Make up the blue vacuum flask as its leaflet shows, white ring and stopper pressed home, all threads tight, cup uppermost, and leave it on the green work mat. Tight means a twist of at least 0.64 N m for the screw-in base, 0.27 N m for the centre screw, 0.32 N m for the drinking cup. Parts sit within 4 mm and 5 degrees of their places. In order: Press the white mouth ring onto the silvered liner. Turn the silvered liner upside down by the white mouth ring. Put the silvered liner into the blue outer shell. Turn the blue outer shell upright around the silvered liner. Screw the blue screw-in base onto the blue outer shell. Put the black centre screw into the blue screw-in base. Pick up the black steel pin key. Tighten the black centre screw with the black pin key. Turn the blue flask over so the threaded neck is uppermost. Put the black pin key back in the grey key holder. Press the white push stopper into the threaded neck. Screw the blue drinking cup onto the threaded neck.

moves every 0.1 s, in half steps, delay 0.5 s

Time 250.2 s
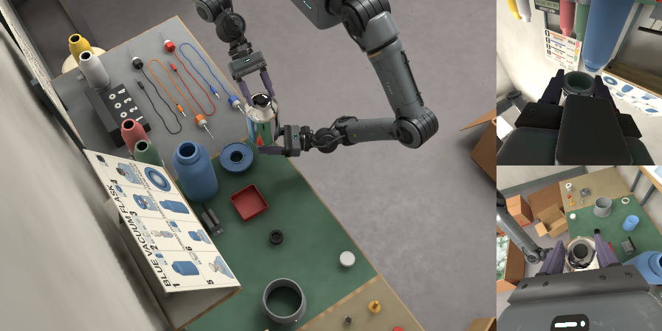C561 R480811468535558427410498456056e405751573 L473870470400491497503498400056e585819447

hold
hold
hold
hold
hold
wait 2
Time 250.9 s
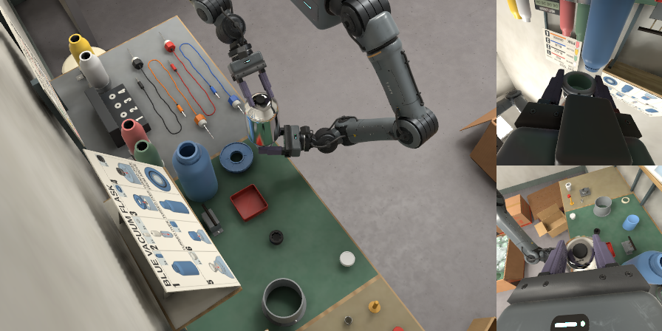C561 R480811468535558426410498456035e405751573 L473870470400491497503497400056e585819447

L500498500500500500538
hold
hold
hold
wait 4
L508502501
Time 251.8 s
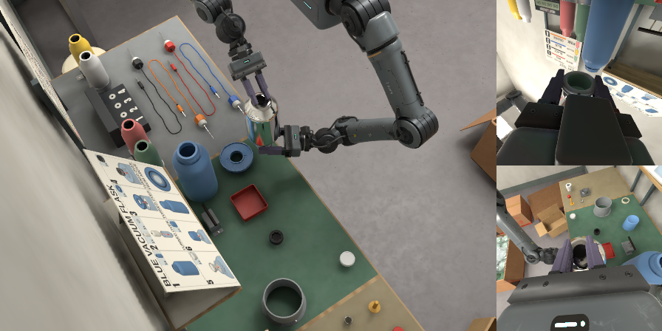C561 R480811468535557426410498456027e405751573 L473870471400491497503498400076e585819447

L523504500
L541506501
L556508501
L561510501
L561510501
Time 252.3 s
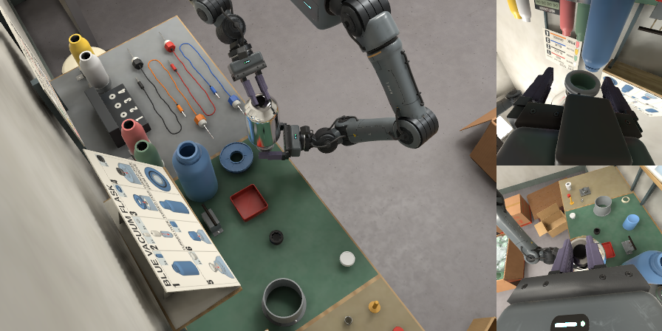C561 R480812468535558427410498456027e405752573 L474870471400491497503498400094e585819447

R489478496500506500500 L543506497501494494500
R470444487500520500500 L514502489501484482500
R454416479498530501500 L474494482503476475500
R448398474498534501500e518422504 L433486478505474471500e482498483
R445392474500536500500e526416501 L409476479505480474500
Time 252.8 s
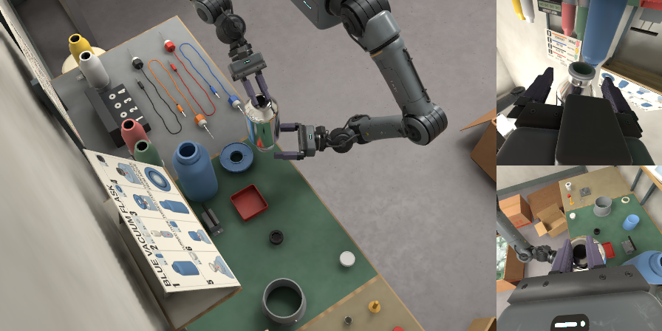C561 R480812468535558427410498456027e405751573 L488872471400491497503498400094e591815448

R445392471498536501500e530420497 L405464477506486481500
R449392469498534501500e535426493 L406452476505492486500
R450392467498534501500e541428491 L408442477
R451392469497534500500e544432489 L410442478500500503500
R453390471497534500500e549436488 L416446478498500511500
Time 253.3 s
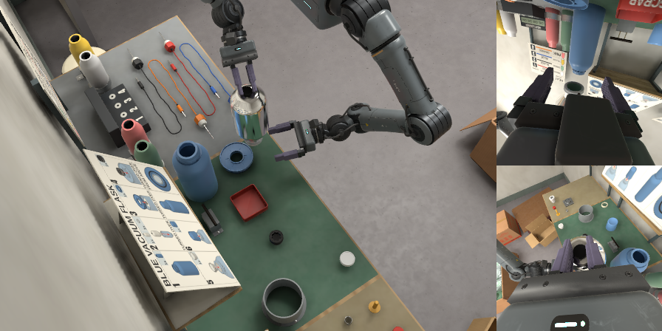C561 R468789463515558420402499481027e409734574 L478869466403513478522498402094e589813444

R452390473498534501500e556438485 L424454482498496517500
R453390475498536501500e561442481 L431464482496492518500
R461404482498532501500e556452481 L438472484496492518500
R470432487500522500500e544466485 L444480485496494515500
R483460490498514501500 L459488489497496510500
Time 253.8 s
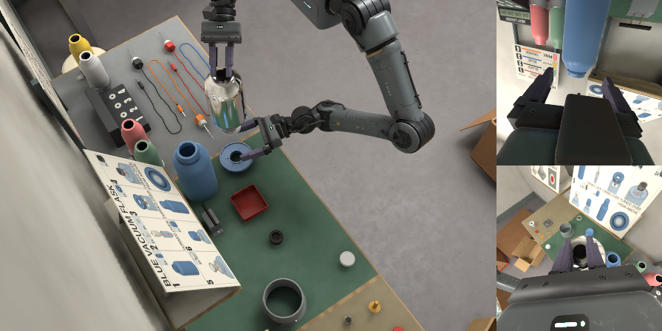C561 R454759455488558419401499514027e421715572 L452855460404516475525499403094e578817441

R492480496 L481494494
R497492500 L496498498498500501500
L499500498
hold
hold
